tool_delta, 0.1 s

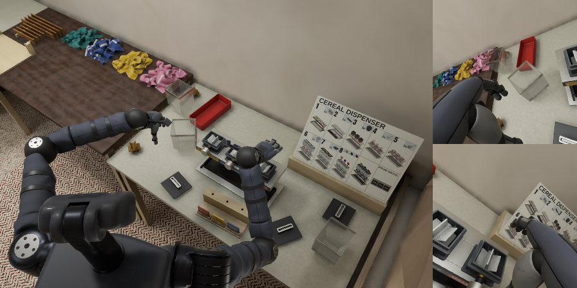R 119 1063 757, 7 99 10, 59 -12 80, 96, tips 16 -31 112, 21 124 112, 4 124 114, -12 125 110, -29 120 90. L -283 1029 887, 0 100 0, -16 0 -99, 77, tips 15 -1 124, 24 -92 126, 6 -93 126, -10 -40 66, -22 -39 59. Base. Camera 1337, -4 78 62, 100 5 0

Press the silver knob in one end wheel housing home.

R497498523500500500500t499500500i500500500m500500500r500500500l500501499 L500500500t500500500i500500500m500500500r500499499l500500499 B500500500
